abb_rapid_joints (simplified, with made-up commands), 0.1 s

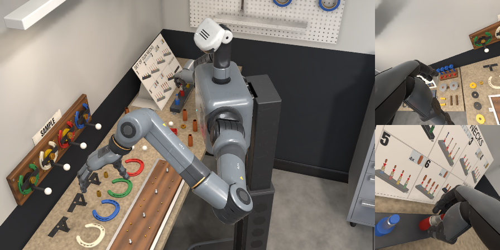R joints -38 29 40 87 25 -42 23, 112 -772 948, -9 -11 -99, 47 -88 6, 28, tips 17 24 123, 25 68 124, 6 69 124, -13 41 61. L joints 14 85 27 123 86 -96 34, 472 380 1430, 0 0 -100, -100 0 0, 96, tips 17 13 122, 29 -106 123, 6 -107 125, -18 -107 121. Torso joints 857. Base. Camera 333 1279 2318, -9 -77 -63, -99 14 -3
T_ROB_R: MoveAbsJ [-38.4,29.0,39.6,87.0,24.6,-41.7,23.3], v10, fine, tool0;
T_ROB_R: g_MoveTo 28.2;
T_ROB_R: Set_thumb [16.9,23.5,123.4];
T_ROB_R: Set_index [25.4,67.8,124.4];
T_ROB_R: Set_middle [5.6,68.7,124.4];
T_ROB_R: Set_ring [-13.3,41.1,61.2];
T_ROB_L: MoveAbsJ [13.6,84.6,27.2,122.8,85.9,-96.4,33.7], v10, fine, tool0;
T_ROB_L: g_MoveTo 96.0;
T_ROB_L: Set_thumb [16.9,12.7,121.9];
T_ROB_L: Set_index [29.1,-106.0,123.5];
T_ROB_L: Set_middle [5.6,-106.9,124.6];
T_ROB_L: Set_ring [-18.0,-107.0,121.0];
Set_torso [856.8];
Set_base [0.0,0.0,0.0];

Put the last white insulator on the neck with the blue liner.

T_ROB_R: MoveAbsJ [-38.7,29.1,39.8,87.5,24.8,-42.0,23.3], v20, fine, tool0;
T_ROB_R: g_MoveTo 26.6;
T_ROB_R: Set_thumb [16.9,24.6,123.4];
T_ROB_R: Set_index [25.8,67.4,124.4];
T_ROB_R: Set_middle [5.6,68.6,124.6];
T_ROB_R: Set_ring [-13.4,40.4,65.0];
